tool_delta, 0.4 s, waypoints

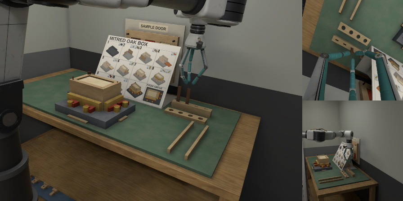R 192 302 971, 0 100 0, -87 0 49, 21, tips 0 -16 200, 15 8 199, -14 8 199. Base. Camera 456, 3 39 92, 100 -8 0

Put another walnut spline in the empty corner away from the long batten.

R495494536500500498501t500500500i499500500m500500500 B500500500
